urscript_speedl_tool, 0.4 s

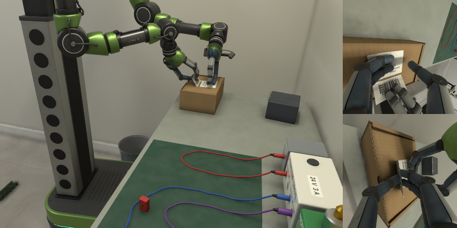R 106 396 1122, 74 67 6, 66 -71 -26, 0, tips 0 -6 143, 12 5 145, -12 6 145. L 170 397 1089, -11 87 -48, -27 -49 -83, 29, tips 0 26 146, 12 -20 144, -12 -20 144. Base. Camera 504, 1 45 89, 100 -2 0

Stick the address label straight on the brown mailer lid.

speedl(in_tool([0.000, 0.000, 0.000, 0.00, 0.00, 0.00]), a=5) # right
rq_move(255) # right
set_thumb([0.000, -0.041, 0.016]) # right
set_index([0.000, 0.055, 0.030]) # right
set_middle([0.000, 0.047, 0.023]) # right
speedl(in_tool([0.000, 0.000, 0.000, 0.00, 0.00, 0.00]), a=5) # left
rq_move(171) # left
set_thumb([0.000, 0.000, 0.000]) # left
set_index([0.000, -0.011, 0.003]) # left
set_middle([0.000, -0.008, 0.002]) # left
set_base([0.000, 0.000, 0.000])
